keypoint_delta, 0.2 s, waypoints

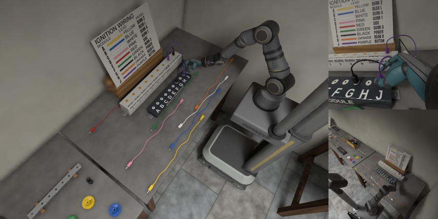R 139 938 871, -67 60 -44, -62 -12 78, 16, tips 13 19 104, 13 60 105, 6 37 62. Base. Camera 1873, 1 85 52, 100 -1 0

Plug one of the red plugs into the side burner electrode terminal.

R511489506499499502504500495t499500500i500500500m500500500 B500500500
